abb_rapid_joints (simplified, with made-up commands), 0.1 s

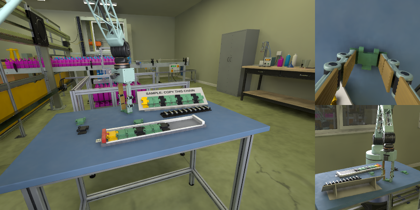R joints 28 39 97 0 43 31, 739 -382 30, 0 0 -100, 86 50 0, 52. Torso joints 27. Camera -152 -304 324, 91 -29 -31, -31 -95 -3
MoveAbsJ [28.3,39.5,97.1,0.0,43.1,31.4], v10, fine, tool0;
g_MoveTo 52.4;
Set_torso [27.5];

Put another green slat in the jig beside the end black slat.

g_MoveTo 30.4;
